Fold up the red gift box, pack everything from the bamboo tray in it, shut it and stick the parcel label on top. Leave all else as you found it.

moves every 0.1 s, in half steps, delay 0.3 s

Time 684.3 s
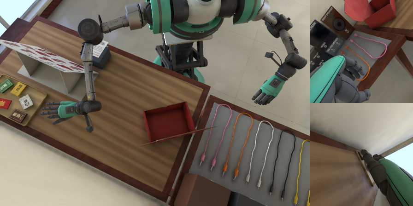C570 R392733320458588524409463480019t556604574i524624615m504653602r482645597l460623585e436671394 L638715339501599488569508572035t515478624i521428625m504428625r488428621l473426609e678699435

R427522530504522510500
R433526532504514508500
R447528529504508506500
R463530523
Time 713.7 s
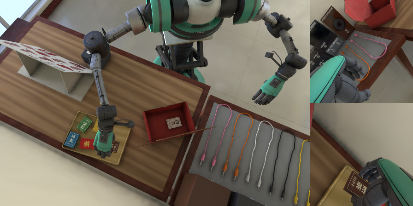C570 R457720277500600500476499403047t515515624i521577625m503578625r487576622l472574610e442677384 L638715339501599488569508572035t515478624i521428625m504428625r488428621l473426609e678699435

R594476568502482498500
R600484557502482498500r500498500
R607490545502480500500
R613494535500480500500e513522472
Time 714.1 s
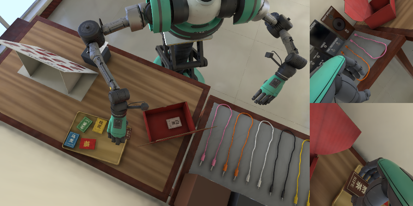C570 R474711292500600500486500401047t515515624i521577625m504578625r487573622l472573610e437670391 L638715339501599488569508572035t515478624i521428625m504428625r488428621l473426609e678699435

R617498529500478498500r500497499
R619500525500478498500
R619502525502478500500
R619502525502478500500
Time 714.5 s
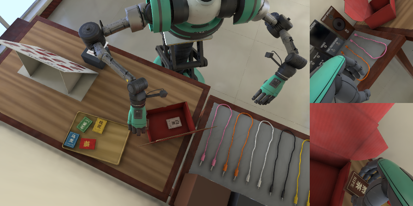C570 R496709301499600500500500400047t515515624i521577625m504577625r487573622l472573610e438671390 L638715339501599488569508572035t515478624i521428625m504428625r488428621l473426609e678699435

R619502523502478498500
R619502523500478498500e556536441
R595500520500484498500
R550498511500492500500
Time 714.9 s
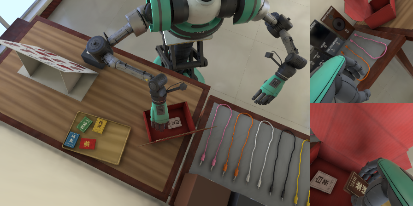C570 R519710306500600500515500401047t516515624i521577625m504577625r487572621l472573610e445680379 L638715339501599488569508572035t515478624i521428625m504428625r488428621l473426609e678699435

hold
R498500500
hold
R500506500
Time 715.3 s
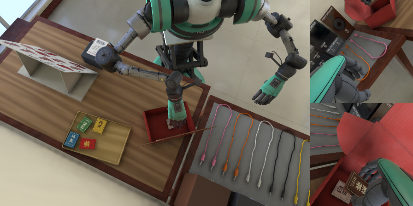C570 R535710309500600501524501403047t516515624i521577625m504577625r487572621l472573610e454685370 L638715339501599488569508572035t515478624i521428625m504428625r488428621l473426609e678699435

R500540500
R498578502
R498596504
R498586504
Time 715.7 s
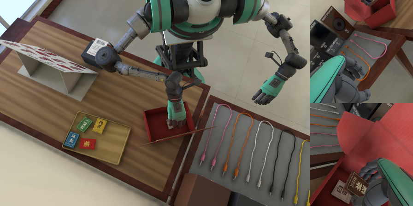C570 R534711309500600500524500403047t516515624i521577625m504577625r487572621l472573610e454685370 L638715339501599488569508572035t515478624i521428625m504428625r488428621l473426609e678699435

R500568502t499518497m501495499r500498500
R500552502
R500528500
hold
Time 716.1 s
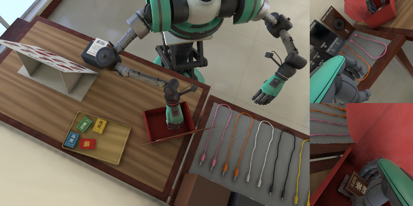C570 R534728309500600501524501403047t516515624i521577625m504577625r487572621l472573610e453690374 L638715339501599488569508572035t515478624i521428625m504428625r488428621l473426609e678699435

hold
hold
R500502500500500500500t500509499i500495499m500497499r500499500
R500498500t499500500i500499500m500499500r500500501
Rt500499500i500501500m500501500r500501500l500501500
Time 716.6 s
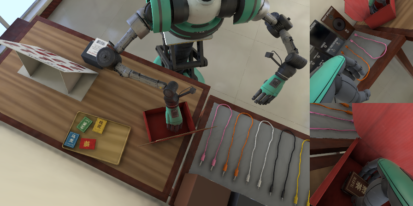C570 R534733309500600500524500403047t515515624i521577625m504577625r487573622l472573610e453692375 L638715339501599488569508572035t515478624i521428625m504428625r488428621l473426609e678699435

R498488500t500499500i500502500m500502500r500502500l500502500
R498450500t500499500i500503500m500503500r500504500l500503500
R494410498t500498500i500503500m500503500r500504500l500504500
R482396496500502500500t500493500i500508500m500508500r500513500l500513500e490460490
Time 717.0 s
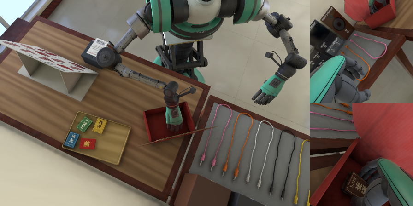C570 R534733309500600500524500403050t515512624i521578625m504578625r487573622l472574610e453692375 L638715339501599488569508572035t515478624i521428625m504428625r488428621l473426609e678699435

R464410493500504500500t500488500i500513500m500513500r500516500l500516499
R438436488500508500500t500490500r500515500
R416462484502512500500l500507497
R395482481502516500500
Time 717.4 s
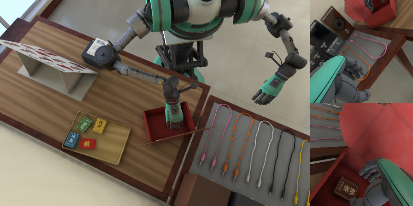C570 R532717309500600500523500403060t515508624i521584625m504584625r487582622l472584610e452687373 L638715339501599488569508572035t515478624i521428625m504428625r488428621l473426609e678699435

R383492479500516500500
R377498479500516500500
R377500479500518500500
R379502481500518500500
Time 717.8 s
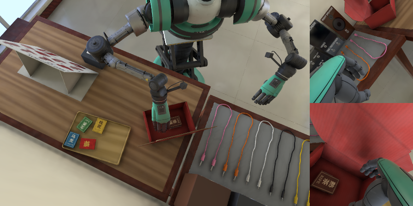C570 R514710306500600500515500401077t515500624i521593625m504593625r487594622l473591608e445679380 L638715339501599488569508572035t515478624i521428625m504428625r488428621l473426609e678699435

R380506485500518502500
R380512489500518502500
R380518495500520500500
R382526503500522500500
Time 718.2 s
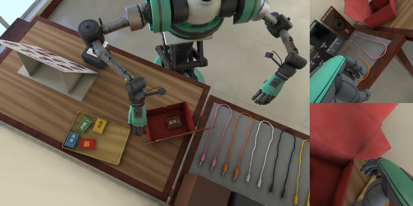C570 R490710302501600500503500400077t515500624i521593625m504593625r487594622l473591608e437669392 L638715339501599488569508572035t515478624i521428625m504428625r488428621l473426609e678699435

R382532509500522500500
R382534511500522502500e497468532
R382536511498522502500e497480530
R384536511498524500500e499486520
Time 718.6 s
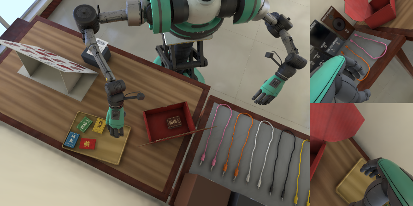C570 R467715301501600501489501401077t515500624i521593625m504593625r487594622l473591608e434659402 L638715339501599488569508572035t515478624i521428625m504428625r488428621l473426609e678699435

R390534511500522500500e500486512
R428524508500514502500
R472510503
hold
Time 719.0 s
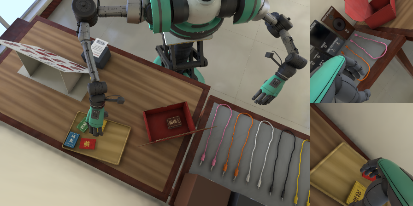C570 R443722303501600500474500404077t515500624i521593625m504593625r487594622l473591608e433654408 L638715339501599488569508572035t515478624i521428625m504428625r488428621l473426609e678699435

hold
hold
hold
R500526500
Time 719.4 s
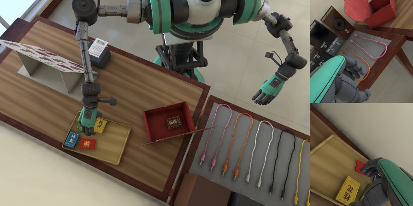C570 R437724303500600500470500405077t515500624i521593625m504593625r487594622l473591608e433652408 L638715339501599488569508572035t515478624i521428625m504428625r488428621l473426609e678699435

R500548500
R502558500
R500546500
R498528494
R496512486
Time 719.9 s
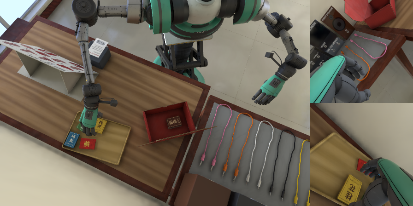C570 R437729303500600500470500405077t515500624i521593625m504593625r487594622l473591608e433654407 L638715339501599488569508572035t515478624i521428625m504428625r488428621l473426609e678699435

R496504482
R494504482
R498506492
R500510502t501503500
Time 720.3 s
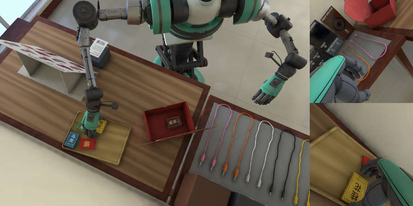C570 R437735302500600500470500405078t515500624i521593625m504593625r487594622l473591608e434657405 L638715339501599488569508572035t515478624i521428625m504428625r488428621l473426609e678699435

R502510506500500500500
Rt501503501
Rt500502501
Rt500500501
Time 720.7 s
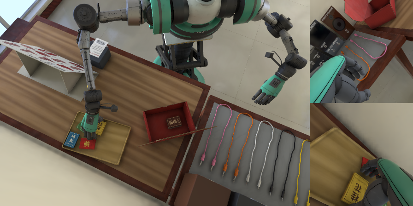C570 R436736300500600500470500405079t515499624i521593625m504593625r487594622l473591608e434659403 L638715339501599488569508572035t515478624i521428625m504428625r488428621l473426609e678699435

hold
Rt500499499
Rt500501499i500495500m500495500r500496500l500495501
Rt500502499i500494500l500495501
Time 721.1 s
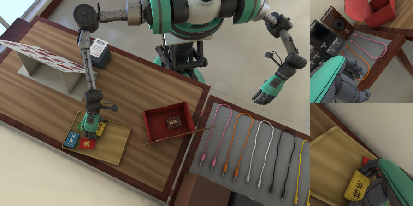C570 R436737300500600500470500405076t515502625i521593625m504593625r487594622l473591608e434659403 L638715339501599488569508572035t515478624i521428625m504428625r488428621l473426609e678699435

Rt500505500i500494500r500496500l500496500
R500502502500498500500t500506500i500494500m500495500r500496500l499501499
Rt500501500i500499500m500495500r500496500l499503498
Rm500495500r500496500l499504498
R500502502502498500500t500507500i500496500m500499500r500494500l499508498
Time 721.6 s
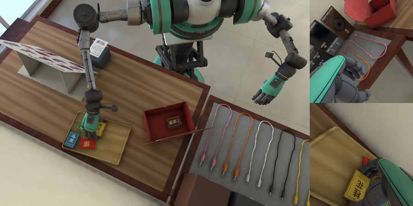C570 R436737300500600500470500405070t515503624i521588625m504589625r487590622l474583611e434659403 L638715339501599488569508572035t515478624i521428625m504428625r488428621l473426609e678699435

Rt500515500i500493500m500499500r500496500
Rt500522499i499490500m500497500r500499500
Rm500496500r501498500
Ri500488500m500495500
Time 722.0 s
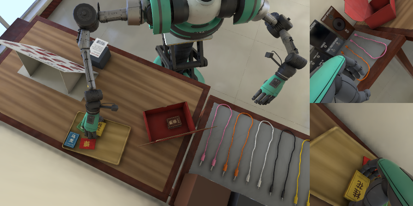C570 R436737301500600500471500404069t515503624i521588625m504587625r487586622l473584611e434659403 L638715339501599488569508572035t515478624i521428625m504428625r488428621l473426609e678699435

R498500500i500488500m500494500r501498500
R498484500
R500462500
R508436498
R518422498500498498500
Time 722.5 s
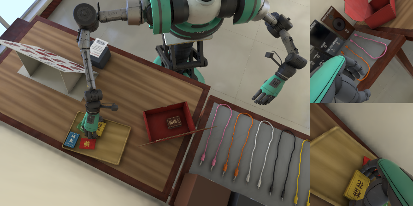C570 R436737301500600500472500404067t516505624i521587625m504588625r488587622l472590609e434658403 L638715339501599488569508572035t515478624i521428625m504428625r488428621l473426609e678699435

R540424497500494498500
R560434494500492500500
R584448494500490500500
R600460491500488500500
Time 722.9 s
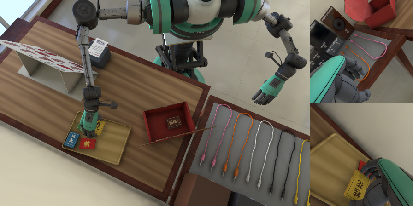C570 R438726301500600500472500404067t515505624i521587625m504587625r488587622l472590609e434655406 L638715339501599488569508572035t515478624i521428625m504428625r488428621l473426609e678699435

R612470493502486500500
R616472493500484500500
R618476497500482498500
R618480499500480498500
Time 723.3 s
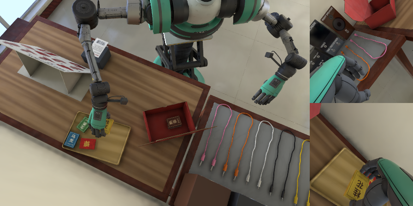C570 R450716300500600500477500403067t515505624i521587625m504587625r488587622l472590609e434656405 L638715339501599488569508572035t515478624i521428625m504428625r488428621l473426609e678699435

R618486505500478500500
R618492511500474500500
R618498517500472500500e521538453
R619502521502470498500e523538455
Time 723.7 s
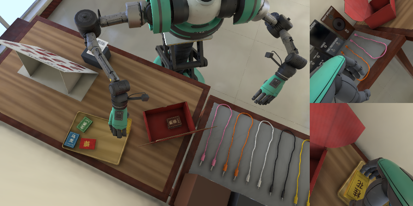C570 R476711299500600500490500400067t515505624i521587625m504587625r488587622l472590609e435664397 L638715339501599488569508572035t515478624i521428625m504428625r488428621l473426609e678699435

R619502521500468498500
R615504523500468498500
R580502516500478500500
R538500507
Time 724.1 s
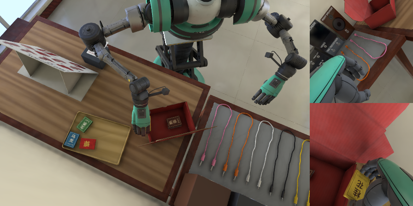C570 R500709302500600500509500400067t515505624i521587625m504587625r488587622l472590609e439672388 L638715339501599488569508572035t515478624i521428625m504428625r488428621l473426609e678699435

hold
R498500500500500498500
hold
Rm501494499r499498500
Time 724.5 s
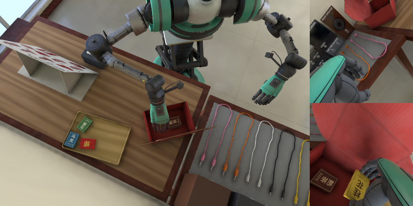C570 R516710305500600500524500403067t515505624i521587625m504587625r488587622l472590609e444679381 L638715339501599488569508572035t515478624i521428625m504428625r488428621l473426609e678699435

R500512500
R500546502
R500576502
R500586502
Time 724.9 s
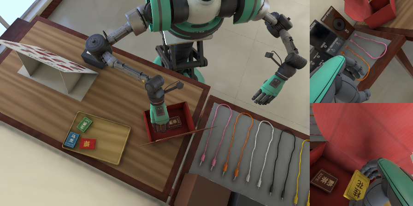C570 R516710305501600500524500403067t515505624i521587625m504587625r488587622l472590609e444679381 L638715339501599488569508572035t515478624i521428625m504428625r488428621l473426609e678699435

R500578500
R500568502
R500554502
R500544502
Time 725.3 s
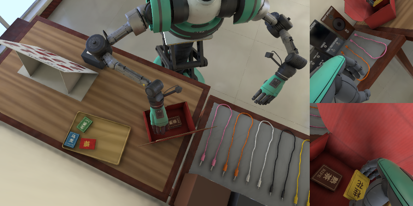C570 R516720305501600500524500403067t515505624i521587625m504587625r487587622l472590609e444681383 L638715339501599488569508572035t515478624i521428625m504428625r488428621l473426609e678699435

R500530502
R500516500
R500504500
hold
